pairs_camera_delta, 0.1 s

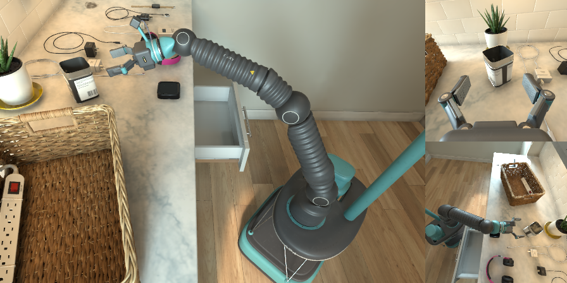R -309 -235 786, -97 26 2, -18 -71 68, 96. Camera 1485, 8 -66 -74

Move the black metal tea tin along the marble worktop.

position x=-11 y=-4 z=+2 rotation rx=+2.5 ry=-0.5 rz=-2.3
